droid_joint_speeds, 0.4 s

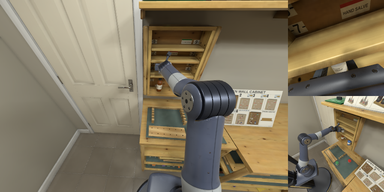R joints -22 37 59 -36 19 -142, 756 229 1248, 92 16 -36, 17 -99 0, 44. Torso joints 528. Base. Camera 24 177 1563, 73 20 -65, 26 -97 0

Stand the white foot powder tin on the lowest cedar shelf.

[0.00, 0.02, -0.02, 0.00, -0.01, 0.00, 0.50, 0.000, 0.000, 0.000, 0.000]
